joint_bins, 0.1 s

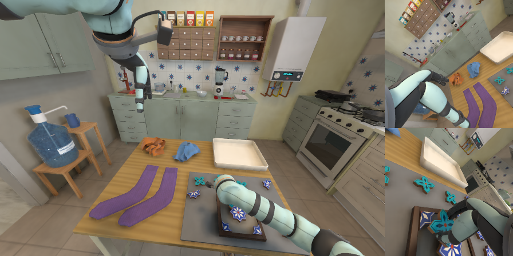R joints 37 39 -40 110 73 -146 158, 476 -236 57, 0 0 -100, 58 -81 0, 35, tips 13 16 104, 17 62 105, 4 64 105. L joints 141 55 -87 93 135 -104 101, 464 69 526, 0 0 -100, -100 0 0, 81, tips 13 10 103, 18 -89 104, 3 -90 105. Torso joints 267. Base. Camera 150 -3 621, 87 -13 -48, -13 -99 2

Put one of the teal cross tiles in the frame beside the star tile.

128 127 127 127 126 130 128 63 128 128 128 128 128 128 128 128 128 128 128 128 128 128 128 128 255 128 128 128 128 128 128 128 128 128 128 128 128 128
